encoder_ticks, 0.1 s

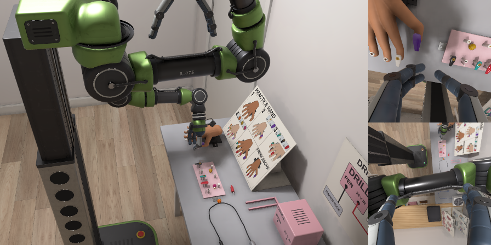R joints -5 81 125 -4 115 2, 275 -198 1628, 0 0 -100, 100 0 0, 126, tips 0 -75 146, 12 74 147, -12 74 147. L joints 0 -1 86 38 -88 96, 429 157 880, -12 3 -99, 10 -99 -4, 18, tips 0 18 145, 12 -17 147, -12 -17 147. Torso joints 808. Base. Camera 88 -982 2021, 19 74 -65, 98 -22 3
1990,2967,3467,2008,3352,2076,126,0,-75,146,12,74,147,-12,74,147,2049,2033,3027,2483,1052,3136,18,0,18,145,12,-17,147,-12,-17,147,808,0,0,2048

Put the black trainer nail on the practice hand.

1990,2964,3465,2007,3356,2075,126,0,-75,146,12,74,147,-12,74,147,1962,2016,3023,2473,1169,3147,18,0,18,145,12,-17,147,-12,-16,147,808,0,0,2048
